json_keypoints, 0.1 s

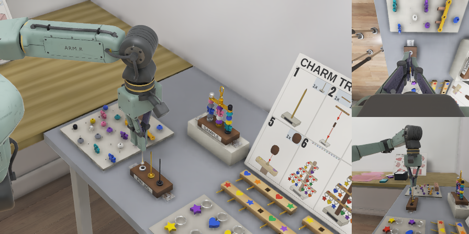R 624 -47 106, 0 0 -100, 97 -26 0, 1. Base. Camera -168 -657 935, 67 43 -61, 56 -83 2
{"arm": {"points": [623.6, -47.0, 225.8, 613.7, -44.3, 105.7, 633.9, -49.7, 105.8]}, "base": [0.0, 0.0, 0.000]}

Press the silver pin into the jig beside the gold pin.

{"arm": {"points": [623.7, -48.1, 217.8, 614.2, -45.4, 97.7, 633.6, -50.6, 97.8]}, "base": [-0.2, 0.0, 0.000]}
